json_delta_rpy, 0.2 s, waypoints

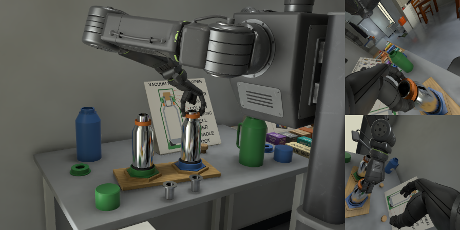R 432 -157 343, 0 1 -100, 86 51 0, 54, tips 13 6 105, 20 72 106, 5 73 105, -9 34 55, -18 33 50. L 416 -29 213, 0 0 -100, 27 96 0, 45, tips 13 -9 104, 20 -67 105, 5 -66 105, -9 -36 47, -18 -35 42. Base. Camera -402 738 501, 74 -62 -26, -63 -77 3

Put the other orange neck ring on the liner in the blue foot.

{"right": {"position": {"x": -0.1, "y": 0.2, "z": 0.1}, "thumb": {"thumb_x": 0.2, "thumb_y": 0.1, "thumb_z": 0.0}, "index": {"index_x": -0.1, "index_y": 0.9, "index_z": 0.0}, "middle": {"middle_x": 0.0, "middle_y": -0.1, "middle_z": 0.0}, "little": {"little_x": 0.2, "little_y": 0.0, "little_z": 0.1}}, "left": {"position": {"x": -0.6, "y": 0.3, "z": -10.5}, "rotation": {"roll": -0.1, "pitch": -0.1, "yaw": 0.1}, "grip": 0.38, "thumb": {"thumb_x": 0.5, "thumb_y": -16.9, "thumb_z": -2.0}, "index": {"index_x": -0.9, "index_y": 8.8, "index_z": -1.0}, "middle": {"middle_x": 0.0, "middle_y": 7.9, "middle_z": -1.3}, "ring": {"ring_x": 0.3, "ring_y": 0.3, "ring_z": 0.2}, "little": {"little_x": 0.4, "little_y": 0.0, "little_z": -0.1}}, "base": {"forward": -0.1, "left": 0.1, "turn_left": 0.0}}
